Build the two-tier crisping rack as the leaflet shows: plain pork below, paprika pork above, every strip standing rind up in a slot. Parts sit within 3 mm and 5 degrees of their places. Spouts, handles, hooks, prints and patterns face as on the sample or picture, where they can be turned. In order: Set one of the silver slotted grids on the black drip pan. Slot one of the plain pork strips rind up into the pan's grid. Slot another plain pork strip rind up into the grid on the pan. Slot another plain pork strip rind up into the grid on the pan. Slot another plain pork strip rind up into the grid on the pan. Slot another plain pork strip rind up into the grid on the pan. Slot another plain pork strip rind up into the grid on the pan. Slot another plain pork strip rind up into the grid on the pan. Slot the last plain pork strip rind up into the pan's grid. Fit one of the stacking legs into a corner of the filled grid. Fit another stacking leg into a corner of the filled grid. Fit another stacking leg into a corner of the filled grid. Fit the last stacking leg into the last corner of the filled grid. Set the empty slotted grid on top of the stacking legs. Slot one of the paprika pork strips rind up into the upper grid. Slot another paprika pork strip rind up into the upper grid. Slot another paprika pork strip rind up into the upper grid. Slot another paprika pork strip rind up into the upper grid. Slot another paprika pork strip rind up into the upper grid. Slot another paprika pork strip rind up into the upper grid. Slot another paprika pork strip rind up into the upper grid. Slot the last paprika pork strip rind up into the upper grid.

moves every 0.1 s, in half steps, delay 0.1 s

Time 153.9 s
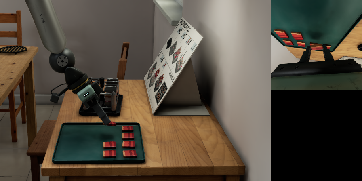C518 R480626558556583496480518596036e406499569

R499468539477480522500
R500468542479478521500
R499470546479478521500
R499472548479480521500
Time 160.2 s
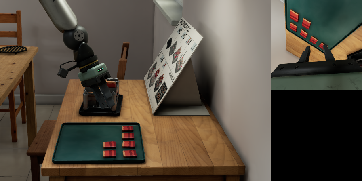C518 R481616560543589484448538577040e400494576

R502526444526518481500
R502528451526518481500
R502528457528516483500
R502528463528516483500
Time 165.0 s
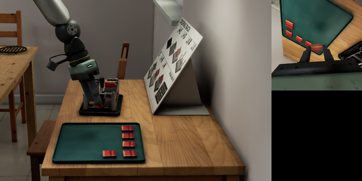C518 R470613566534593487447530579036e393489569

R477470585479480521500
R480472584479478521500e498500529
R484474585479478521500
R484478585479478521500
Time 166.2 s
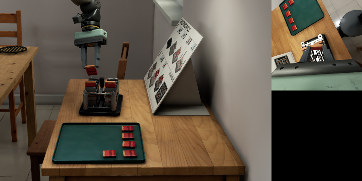C518 R461601618505588452407521530036e402499597

R501516546477480521500
R500520537478482519500
R501524525478484517500
R501524517481486515500
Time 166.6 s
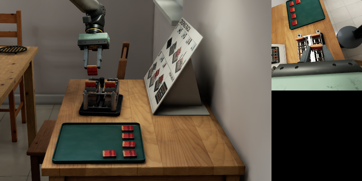C518 R461605629499577437401508511036e409510609

R500520508486490513500
R499516502491492508500
hold
hold
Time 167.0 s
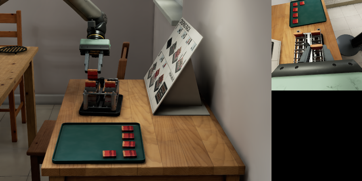C518 R462609631498571429400500503036e412518615

R500500500500500500500
hold
hold
R500504500
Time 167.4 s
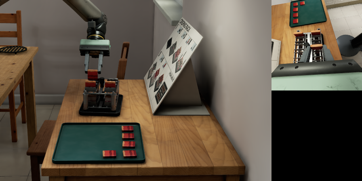C518 R462609631498571429400500503036e412519615

R500510500
R500516500
R500520500
R500520500500498500500
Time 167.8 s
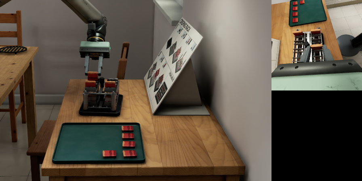C518 R462612631498571429400500503036e413520615

R500516500500498500510
R500508500500500500504
hold
hold
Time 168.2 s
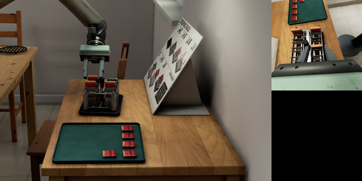C518 R462614631499571429400500502046e414521616

hold
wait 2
R500480500
R500460500502502499500
R501462496510508493500
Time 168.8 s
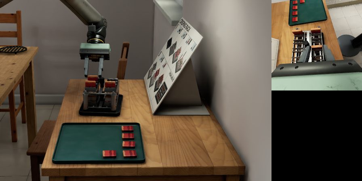C518 R462613631499571429400500502040e413521616

R501474488519512485500
R505480476524516482500
R506484466526518483500
R511490455526520481500e483450437
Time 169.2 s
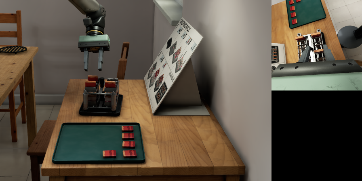C518 R462606627501581441401511513040e409511609

R511494447526520481500
R513498435526520483500
R513504427524520482500
R515508419525522480500
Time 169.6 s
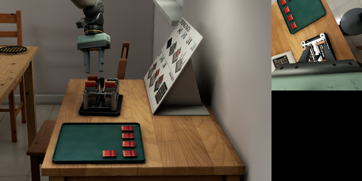C518 R465605614505590457407521531040e405500595

R516510415522522481500
R518514409522524481500
R520518404522524481500
R520518402520524481500
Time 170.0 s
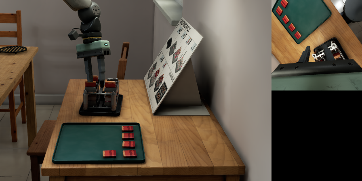C518 R468607597512595470417526549040e399494583

R520522402519524478500
R518524401519524478500
R519524399518522480500
R521526400518522480500
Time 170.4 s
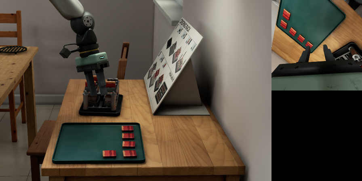C518 R473613572524595483434529569040e397492572

R520528404519524478500
R517528405521524477500
R518528409521522477500
R517530413519520478500
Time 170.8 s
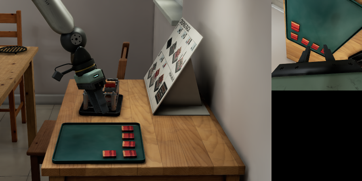C518 R477619550538592492453527584040e398494560

R515530421521520479500
R513528427521520477500
R513526435522520475500
R513526448523518478500
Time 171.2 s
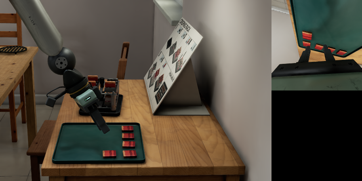C518 R480625533552585499471519594040e398500542

R509524455523518478500
R505520468523516479500
R505518483520514481500
R503514488515512486500
